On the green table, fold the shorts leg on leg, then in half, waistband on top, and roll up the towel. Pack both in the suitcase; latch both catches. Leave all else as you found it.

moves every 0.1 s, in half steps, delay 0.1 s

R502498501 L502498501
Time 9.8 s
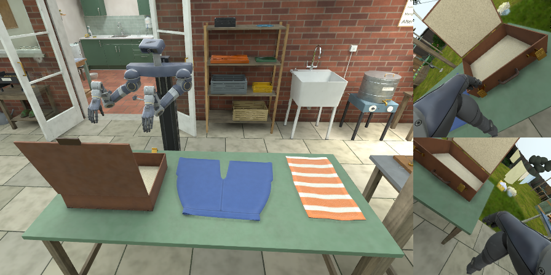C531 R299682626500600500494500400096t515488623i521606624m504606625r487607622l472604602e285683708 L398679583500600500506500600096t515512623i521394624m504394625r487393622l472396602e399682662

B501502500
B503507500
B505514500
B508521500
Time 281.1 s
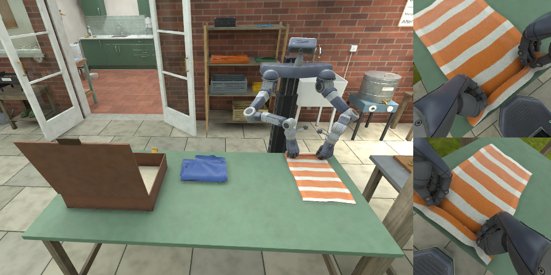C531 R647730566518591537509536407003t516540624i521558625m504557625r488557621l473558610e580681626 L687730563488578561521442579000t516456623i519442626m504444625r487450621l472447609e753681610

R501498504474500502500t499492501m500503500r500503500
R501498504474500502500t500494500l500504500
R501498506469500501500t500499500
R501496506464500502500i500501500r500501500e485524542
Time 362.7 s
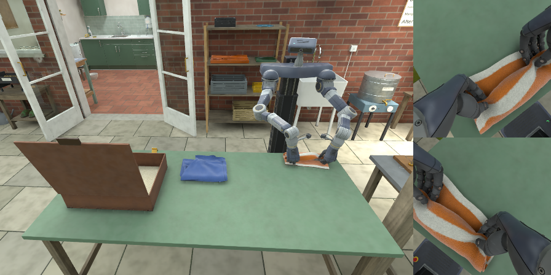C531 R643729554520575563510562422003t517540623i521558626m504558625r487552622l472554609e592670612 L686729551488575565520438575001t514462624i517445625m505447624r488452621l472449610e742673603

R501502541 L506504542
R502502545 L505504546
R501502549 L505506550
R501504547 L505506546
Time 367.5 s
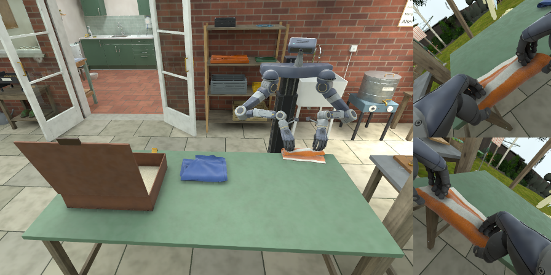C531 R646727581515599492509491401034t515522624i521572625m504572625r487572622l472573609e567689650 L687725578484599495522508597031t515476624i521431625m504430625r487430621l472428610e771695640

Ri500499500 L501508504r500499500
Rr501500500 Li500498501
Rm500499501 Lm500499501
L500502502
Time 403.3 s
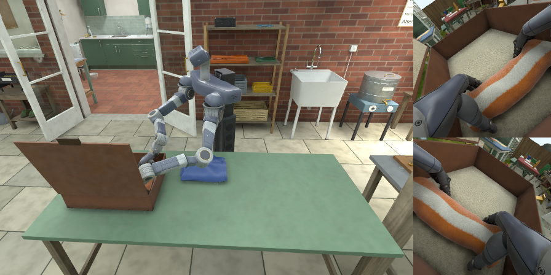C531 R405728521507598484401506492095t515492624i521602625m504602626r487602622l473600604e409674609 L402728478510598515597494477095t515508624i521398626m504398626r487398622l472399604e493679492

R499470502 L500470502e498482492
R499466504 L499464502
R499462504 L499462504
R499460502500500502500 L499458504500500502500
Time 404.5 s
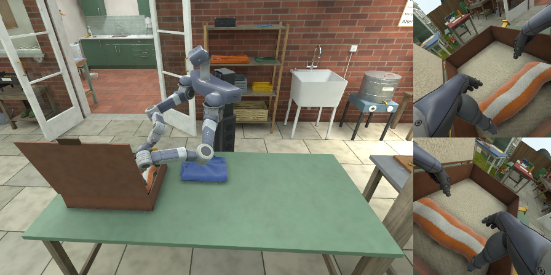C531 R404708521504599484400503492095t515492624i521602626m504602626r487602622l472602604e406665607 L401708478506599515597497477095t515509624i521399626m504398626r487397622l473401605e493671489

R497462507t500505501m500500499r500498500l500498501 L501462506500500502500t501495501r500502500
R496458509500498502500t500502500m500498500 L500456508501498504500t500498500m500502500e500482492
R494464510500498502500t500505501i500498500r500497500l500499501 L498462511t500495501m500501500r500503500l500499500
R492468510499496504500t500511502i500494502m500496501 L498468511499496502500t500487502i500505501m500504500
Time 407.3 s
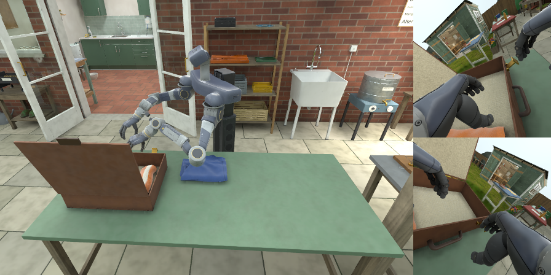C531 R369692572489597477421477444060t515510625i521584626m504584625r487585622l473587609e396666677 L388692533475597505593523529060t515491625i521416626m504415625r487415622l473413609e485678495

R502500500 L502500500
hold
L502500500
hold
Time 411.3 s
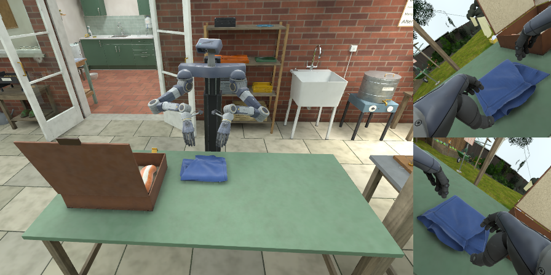C531 R475703567515597483507482402068t515505625i521589626m504589625r487589622l473589609e401670647 L518703563482597486524518595069t515495625i521411626m504411625r487411622l473411609e600683630

R507556486506500499500t500495500i500504500m500505500r500504500l500505498e517518492 L511556487506498501500t500505500i500496500m500496500r500496500l500495498e497518513
R509554486506500499500t500495500i500504500m500505500r500505500l500505498 L511556487506498501500t500505500i500496500m500495500r500496500e494516510
R511554485508498498500t500495500i500504500m500504500r500505500 L509554488506498501500t500504500i500496500m500495500r500496500l499494498e496514509
R509550488505498497500r500503500l499506498 L510548489507498503500l499495498
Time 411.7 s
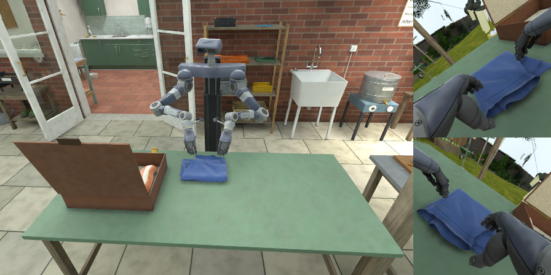C531 R477716563517598489507487401079t515500625i521593626m504594625r487594622l473592608e404674646 L521716560481598491523513596079t515500625i521407626m504406625r487406622l473407608e600686633

R508542492503498497500t500497500i500503500m500503500r500503500l499505498 L509544494507500503500t500503500i500497500m500497500r500497500l499496498
R503538497506500499500 L508540498506500501500
R501536498506500501500 L502536500506500499500
R500528500 L500526498
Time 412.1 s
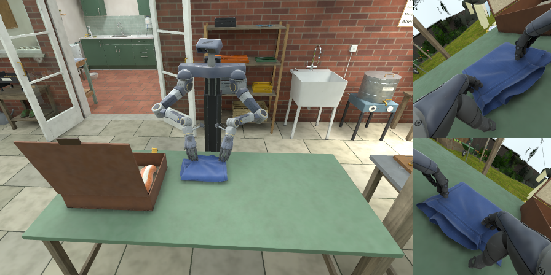C531 R478726561519598493508492401086t514496625i521597626m504597625r487598622l472598606e408678645 L522726558480598496522508597086t515504625i521403626m504403625r487403622l473405607e599689636

R500518502502500500500 L500518500502500500500
R499514502 L500514502
R500512502 L500512502
R500508502i500500499 L500506502
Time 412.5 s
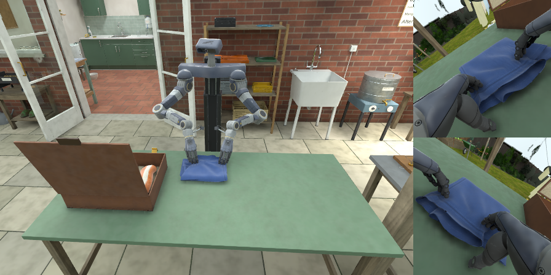C531 R478730561519598495508493401086t514496625i521597626m504597625r487598622l472598606e409680645 L522730558481598498522506597086t515504625i521403626m504403625r487403622l473406607e598691636

hold
hold
hold
R500500510502500500500e498494499 L500500510
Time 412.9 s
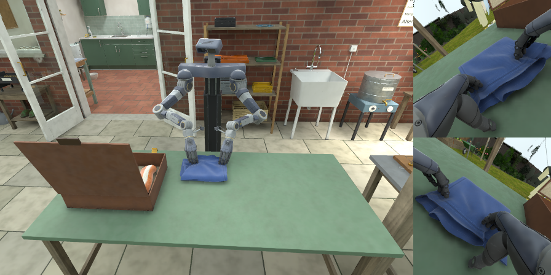C531 R478731561519598494508493401086t514496625i521598625m504598625r487598622l472598606e409680645 L522731558481598498522507597086t515504625i521403626m504403625r487403622l473406607e598691636

R500500518i499499501r501500499 L500500518
R503502530 L502500528e509504512
R505502538m500498500 L502498536
R504500542 L503498540
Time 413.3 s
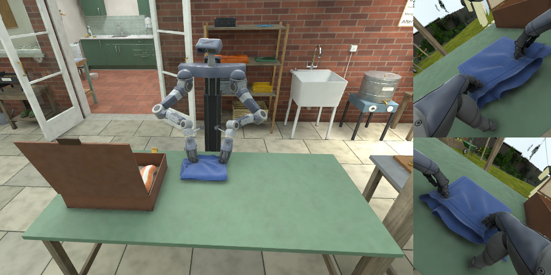C531 R479731565519598495508493401088t514496625i521599625m504599625r488598621l472598606e408681647 L523731562481598498522507597086t515504625i521403626m504402625r487402622l473406607e599692638

R504500542i500497501r500500501 L501500541
R501502541m500497501 L503500540
R503502540500500500500i500496501e490506519 L503500540m499501501
R504502542 L503500540500500500500
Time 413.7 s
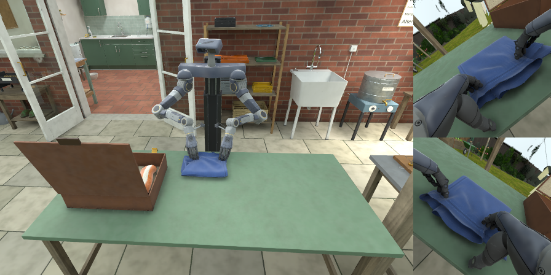C531 R479731574519598494508493401087t514496625i521599626m504598625r488598622l472598606e406684652 L523731571481598497522507597087t515504625i521403626m504402625r487402622l473406607e601695645

R502502543500500500500i500496500 L503500540498500500500e508510527
R502506543494500501500 L504504542492500500500m500502500e509516539
R504508544488500503500 L504508542486500501500m500503500
R504510544484500502500m500498500 L502508543484500502500
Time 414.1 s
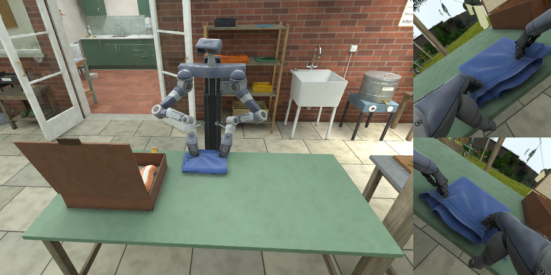C531 R480731583518598490508488401086t514496625i521597625m504598626r488598622l472598606e404687659 L524732580480598493522512597087t515504625i521403626m503402626r487402622l473406607e603699653

R502510545484500502500 L502508543484500500500m501503500
R502510545484498502500 L504508542484500500500
R504510542484498502500 L503508540484500502500
R502512536480500501500i501498501m501498500e507524564 L504510534480500501500
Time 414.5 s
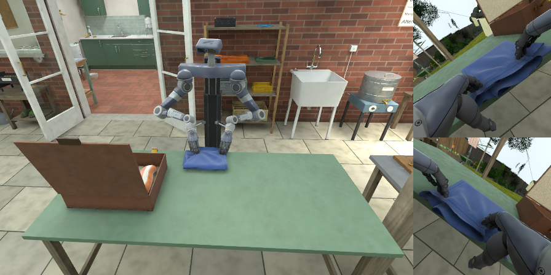C531 R480733591518596477509475403086t514496625i521597625m504597626r488598622l472598606e404695672 L524733588480596479522525594086t515504625i521403626m504403626r487402622l473406607e603704668

R501514531474500502500m501498499e512524569 L503512530474500502500
R502516526472500502500e517524572 L500512527472500502500e509494557
R504516526472500502500i500497500m500499499e521520571 L502514526472500502500e509490549
R502514524472500502500e519516565 L502516526471500501500e510490541
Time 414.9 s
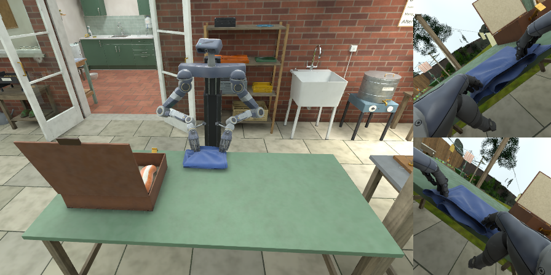C531 R481736597516589458508456410085t514496625i521598626m505596625r488598622l472598606e406700688 L525735594478589460521544587086t515504625i521403626m504404626r487402622l473406607e605704683

R503514524474500502500e512508551 L502516524475502500500m500500499e527480500
R504508516484498502500m499500501 L499508515484502502500e528478477
hold
hold
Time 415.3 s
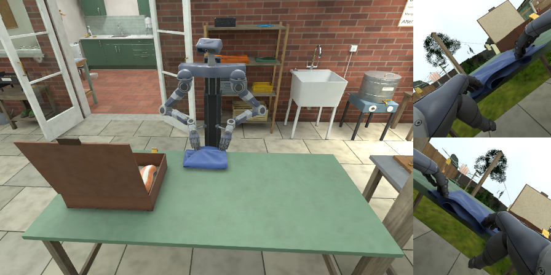C531 R481737600515582445509443418085t514496625i521596625m504596625r488598622l472598606e409702699 L525738597477582447521557579086t515504625i521403626m504403625r487402622l473406607e609700685

Ri500499500 Lm500499501
Ri500500501m500501500
hold
hold
L502498500
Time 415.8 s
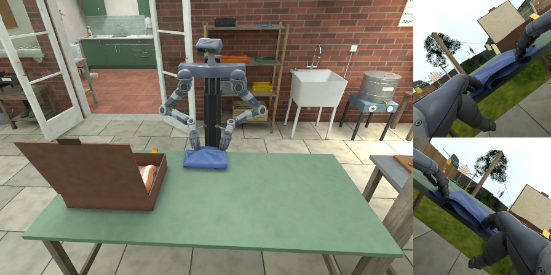C531 R481737600515582445510443418086t514496625i521597626m504597625r488598622l472598606e409702699 L525738597477582447521557580086t515504625i521403626m504402626r487402622l473406607e609700685

hold
Ri500500499
hold
hold
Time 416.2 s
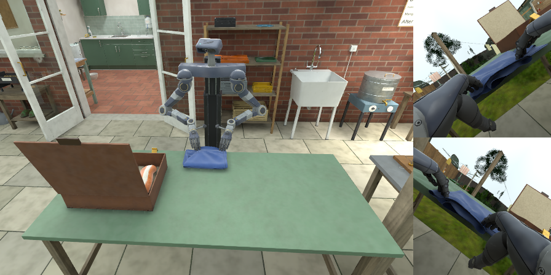C531 R481737600515582445510443418086t514496625i521597626m504597625r488598622l472598606e409702698 L525737597477582447521557580086t515504625i521403626m504402626r487402622l473406607e610700685

hold
R500486500502500500500i499500500e488494482 L500484500502500500500e512492479
R500472498504500499500e478486466 L499470496504500499500i500499500r500502500l499498499e521484458
R501466494506500501500e480486468 L497466495506502499500t500495501i500502500m500501500r500505500l499500500e522478452
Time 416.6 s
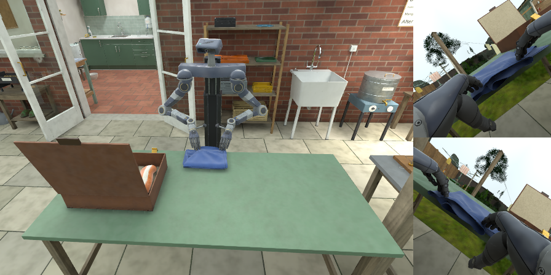C531 R481735600516583446510444418086t514496625i521597625m504597625r488598622l472598606e408701697 L525735596477583448521556580086t515504625i521403626m504402626r487402622l473406607e611700683

R500468490506500501500e490492474 L498468492506500501500t500501500i500499500m500499500r500501500l499497499e518478453
R499480478i501500500e499500478 L499480478t500496501i500502501m500501500r500503500l500499500e505490460
R498492464e509506475 L497492462t500493501i500503501m500502500
R498496455e510508471 L496496456t500489501i500506501m500503500r500497500l500497499
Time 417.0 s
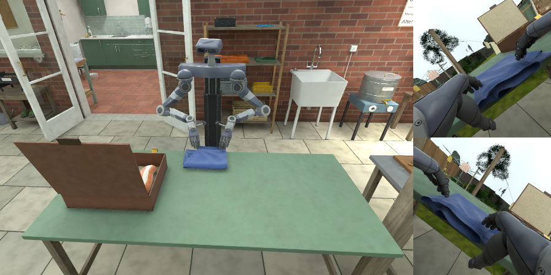C531 R481730595515584449510447416086t514496625i521597625m504597625r488598622l472598606e405700691 L525730592477584451521553582084t515502625i521403626m504403626r487406622l472405607e614696673

R496500456 L496500458t500489501i500505500m500503500
R497516470 L499516469t500494500
R499530488 L499530486t500511499i500495499m500498500
R500526498 L500526498t500513498
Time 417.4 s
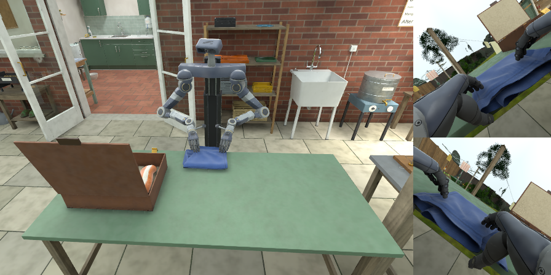C531 R480733587515585449510447416086t514496625i521597625m504597625r488598622l472598606e408701685 L524733584477584451521553582068t515491626i521409626m504406626r487402622l472404606e611698668

R500518502 L500518502t500511498
R500514502 L500514502
R500512500 L500512502
R499508502 L500508502
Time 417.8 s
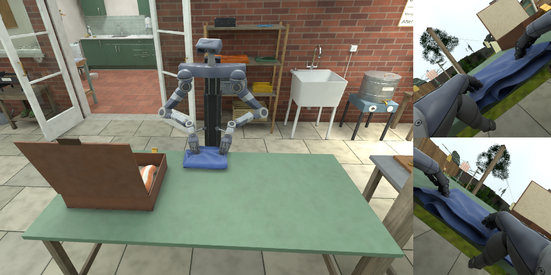C531 R480737587515584448510447416087t514496625i521598625m504598625r488598622l472598606e410703687 L524737584477584451521553582085t515503624i521403626m504403626r487402622l472403606e609700670

R499504504i499498501
R500502510500500500500 L500500510
R502502516i499496501m501498500 L502500518
R501502520i500495501 L501500520
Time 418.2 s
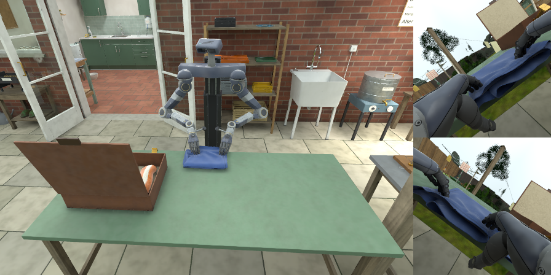C531 R480737588516584448510446416088t514496625i521600625m504598625r488598622l472598606e410703688 L524738585477584451521553582086t515503624i521403626m504402626r487402622l472403606e609700671

R502502524i500494501 L501498522
R502502524m500498500 L501498522
R501500522i500493501 L503500520i500501499m499502499
R501500522 L503500520
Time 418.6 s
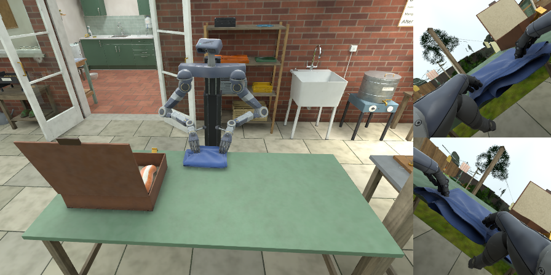C531 R481737592516584448509446416087t514496625i520599625m504597625r488598622l472598606e409703691 L525737589477584451521553582086t515503624i521403626m504402626r487402622l472403606e610699674

R501502522 L501500522
R501502522i501494502 L501500522m500501500
R501502522 L501500520
R502502524 L501500520i500501501e508490500
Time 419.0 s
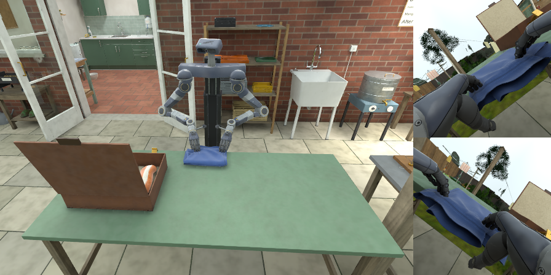C531 R481737597516584448509446416086t514496625i521598625m504597625r488598622l472598606e408702694 L525738594477584451521553582085t515503624i521403624m503403625r487402622l472403606e612698676

R501502522i500493501 L503498520m500501501e511488493
R501502514 L501500512e507492494
L499500504
L500500502
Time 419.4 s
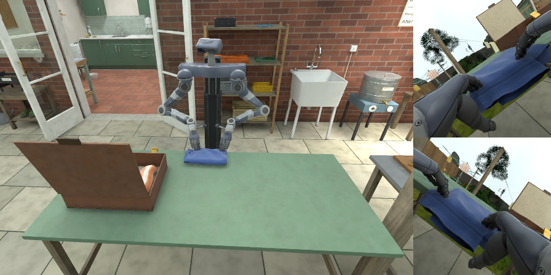C531 R481737600516584448509446416085t514496625i521596626m504596625r488598622l472598606e407701696 L525737597477584451521554582085t515503624i521403625m504403625r487402622l472403606e613697676

Ri500495500m499501500 Lm501500500
Li500499500
hold
hold
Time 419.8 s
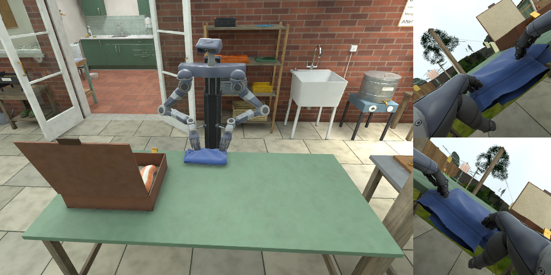C531 R481737600516584448509446416085t514496625i521596625m504597625r488598622l472598606e407701696 L525737597477584451521553582086t515503624i521403625m504403625r487402622l472403606e614696676

hold
Rm500500501
Ri500496501
hold
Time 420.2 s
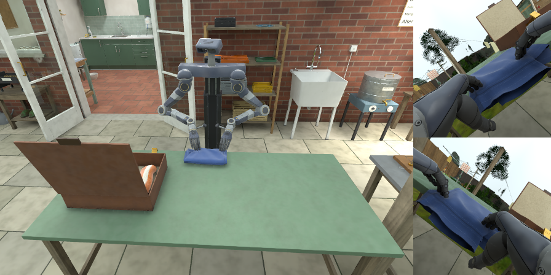C531 R481737600516584448509446416085t514496625i521596625m504597626r488598622l472598606e407701696 L525737597477584451521553582086t515503624i521402625m504403625r487402622l472403606e614696676

Lm500501500
hold
hold
hold
Rm501500499
Ri500496501
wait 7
Lm499501500
Ri500497500e497504495 Le501506498
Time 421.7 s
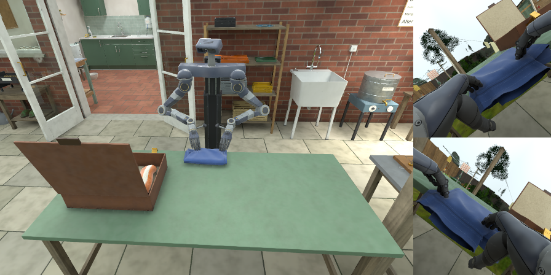C531 R481737600516584448509446416086t514496625i521597626m504597625r488598622l472598606e407701696 L525737597477584451521553582086t515503624i521402625m504403625r487402622l472403606e614696676

Re495510495 L500498500e503510497
R500500502e494516493 Li500501500m500501500e505514495
Rm499500501e494518493 Le505518495
Ri499496501e492522492 L500498502e506522492
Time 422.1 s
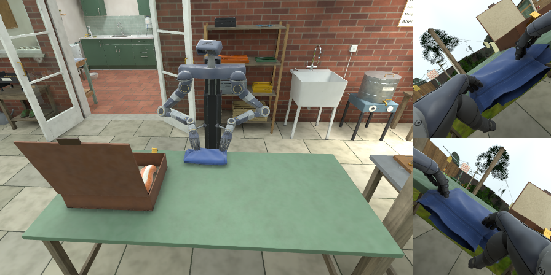C531 R481737600516584448509446416086t514496625i521597625m504597625r488598622l472598606e407703695 L525737597477584451521553582085t515503624i521403625m503403625r487402622l472403606e614698675

Re491526490 Le506526492
Rm500499500e491530490 Lm501500500e506528490
Re493532487 Le507530488
Re492534485 Le506532488
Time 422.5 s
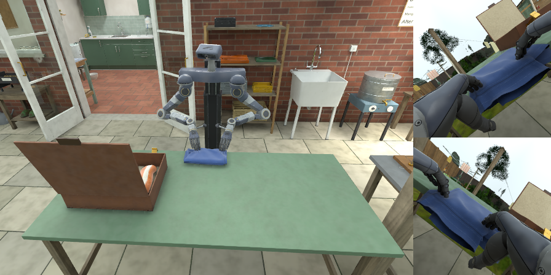C531 R481737600516584448509446416086t514496625i520597625m504597626r488598622l472598606e405709693 L525737597477584451521553582085t515503624i521403625m504403625r487402622l472403606e616704674

Re492534485 Le506532488
Re494534485 Le505532486
Ri501496501e496536484 Le503534487
Re496536484 Le503534487
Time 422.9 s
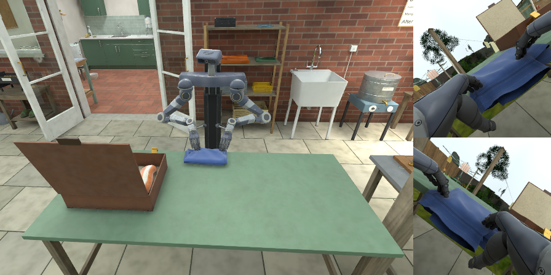C531 R481737600516584448509446416086t514496625i520597625m504597626r488598622l472598606e404716691 L525737597477584451521553582085t515503624i521403625m504403625r487402622l472403606e617711671

Re499532486 Le503530487
Ri500497500m500500499e499528486 Le501526487
R500502502e499522488 L499500502e500522490
Re500518490 Le500518492
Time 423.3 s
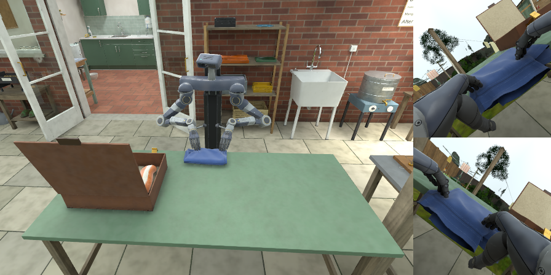C531 R481737600516584448509446416086t514496625i521597625m504597625r488598622l472598606e403724688 L525737597477584451521553582085t515503624i521403625m504403625r487402622l472403606e617718668

L500502502m499500500
Re499506494 Le501506498
Rm500500501
hold
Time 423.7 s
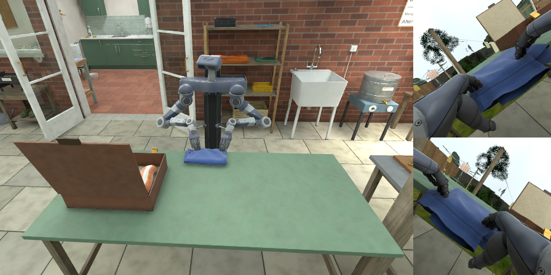C531 R481737600516584448509446416086t514496625i521597625m504597625r488598622l472598606e403727686 L525737597477584451521553582085t515503624i521403625m504403625r487402622l472403606e617720667

hold
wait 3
Ri500497501m500499500 Lm501500500
R498506500494500501500 L500502500494500499500
R498510500484500502500 L500508498484500500500i500499500
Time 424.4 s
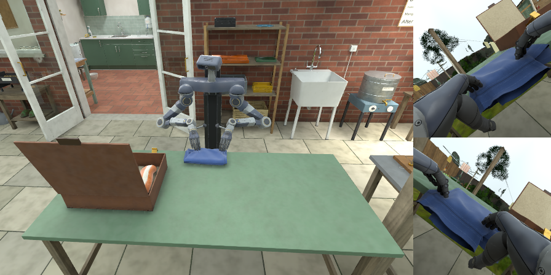C531 R481737600516583447509445417086t514496625i521597625m504597625r488598622l472598606e403727686 L525737597477584450521554582085t515503624i521403625m504403625r487402622l472403606e617720667

R500512500478500501500 L500510498476500502500m500499501
R500514498476500502500 L500510500474500502500
R500514498476500502500m500501500e506506527 L500512498474500502500l500498499e496508528
R499514496476500502500i500498501e498498511 L499512496476500502500e501500506
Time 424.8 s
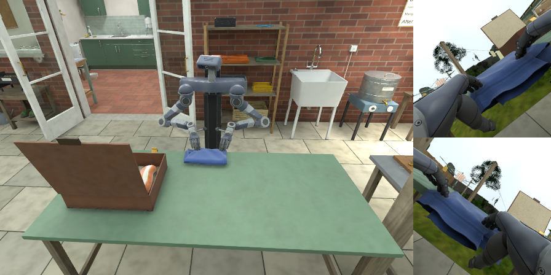C531 R481739599515573433510432427086t514496625i521597625m504597625r488598622l472598606e404728694 L525739596477573436520568571087t515503624i521402625m504402626r487402622l472403606e617723674

R499512494476500503500t501501500i500498500m500499500r499494500l500495502e498496500 L499510496476500502500t500497500i500502500m500499499r500505500l500502501e501498496
R501510494476500503500t501507501i500496501m500497500e502502501 L499506494476500502500t500492501i500504501m500500499
R501508494478500501500t500501500i499500500m500499500r500496500l500497501 L498504492476500502500t500497500i500504500m500504499r500503500l500501501
R501508494478500501500t500510501i500495501m500497500r500498500l500499501 L499504494478500501500i500501500m499500500r500501500l500501500
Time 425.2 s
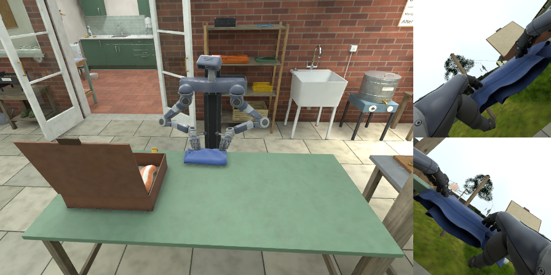C531 R481741597513560421511420441082t515500625i521597626m504596625r487593622l472594607e404728696 L525741594476560423519580557081t515499625i521404626m504402625r487407622l473405607e616723675

R501506494478500501500t500500499i500498500m500497500r500499500 L499504494478500501500t500493500i500504500m500502500r500502500l500502501
R501504494478500501500t500501499i500496500m500496500 L498504492478500503500t500499500i500503500m500504500r500501500l499500500
R500504492478500503500t500500499m500496500r500498500l500498501 L499504494478500503500t500498500i500505500m500505500r500503500l499500500
R500504492476500503500i500496500 L499502494476500502500m500505500
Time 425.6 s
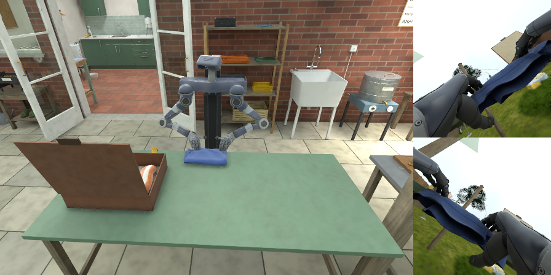C531 R481741595513545412512411456077t515502624i521595626m504593625r487592622l472593608e405729694 L524741592475545414518589542074t515496625i521408625m504405625r487408622l473408608e615725673

R501502494480500501500t500504500i500496500m500495500r500496500l501497501 L499500494480500501500t500497500i500505500m500505500r500504500l500502501
R501498498490500500500i500496500 L499498496490500500500t500497500m500505500
R501496498496500501500t500505500i500495500m500495500r500496500l500496501 L500496498496500499500t500492500i500504500m500502500r500505500l500503500
R501494498496500501500i500495500r500497500 L500494500496500499500t500498500i500503500m500503500r500503500l500502500
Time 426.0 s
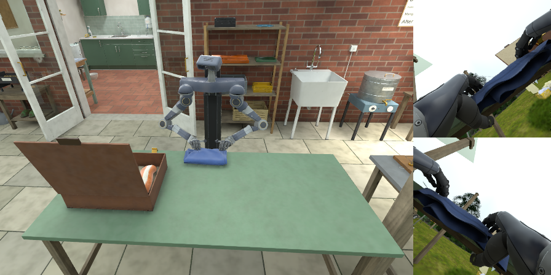C531 R481741594512534407513406467069t515505624i521592625m504588625r487588622l473590609e406730691 L524741591475535410517593531067t515494625i521412625m504411625r487412622l473411609e613726671

R500494500496500501500t500505500i500495500m500495500r500495500l500495500 L500494498496500501500t500496500i500505500m500505500r500505500l500504500
R500496500496500501500t500504500i500495500 L500496498496500501500t500498500
R501496498496500501500t500505500i501495500m500495500r500495500l500496500 L500494498496500501500t500496500i500505500m500505500r500505500l500504500
R501494498496500499500t500504500i501495500m500496500 L500494498496500501500t500496500i500504500m500505500e497504505
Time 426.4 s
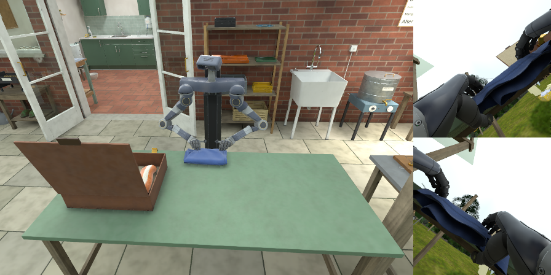C531 R481740593512532406514406470060t515511624i520587625m504583625r487583622l473584609e406730690 L524740590474532409517594528058t515489625i521417625m504416625r487417622l473415609e612727670

R500494500496500499500t500504500i500495500m500495500r500495500l500496500 L498496500496500501500t500492500i500504500m500502500r500505500l500504500
R500496500496500501500t500504500i500495500m500496500 L500496500496500499500t501481497i500510499m500505499r500505500l500504500
R502496500496500501500t500504500i500495500m500495500r500495500l500496500e505506503 L500494498496500499500t502470493i500517498m500509499r500505500l500505500
R502494500496500501500t500504500i500495500l500497500 L500494498496500501500t502471492i500518497m500511498r500506500l500506500
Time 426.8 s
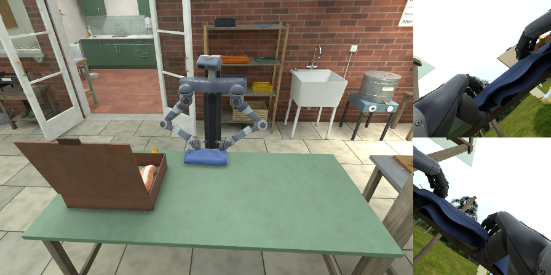C531 R481739593512529405514405473050t515515624i521582625m504578625r487578622l473580609e407731689 L524739589474529408517595525039t515476623i521424625m504421625r487422622l473420609e612727670

R500494498500500500500t500504500i500495500m500495500r500495500l500495500 L498494500t502479493i500516496m500511498r500508500l500508500
R500494500504500499500t500504500i500495500 L499496502504500499500t500494498i500512497m500508499r500509500l500509500
R500492502508500500500t500504500i500495500m500495500r500495500l500496500 L500496502510500498500t499503502i500509498r500508500l500508500
R500490502510500500500t500504500i500495500l500497500 L500494502510500500500t499508504i500506500m500502501r500506500l500506500
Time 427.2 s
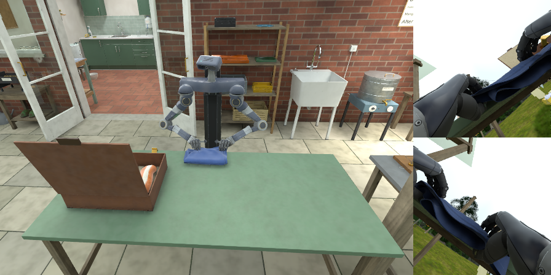C531 R481738592512530405513405472040t515520624i521577625m504573625r487573622l473575609e407731690 L524737589475529408517595526007t517455618i521433624m504433623r487432622l473430609e612728670

R500492500510500500500t500504500i500495500m500496500r500496500l500495500 L499494502510500500500i500506500m500502501r500504500l500504500
R502492500508500500500t500504500i500495500m500497500 L499494502510500498500t499505502i500504500r500503500l500503500
R502492501508500498500t500504500i500495500m500496500r500496500l500495500 L500492502510500498500t500498500i499506499m500503500r500503500l500503500
R500492502510500498500t500504500i500494500l500497500 L500492500510500500500t500498500
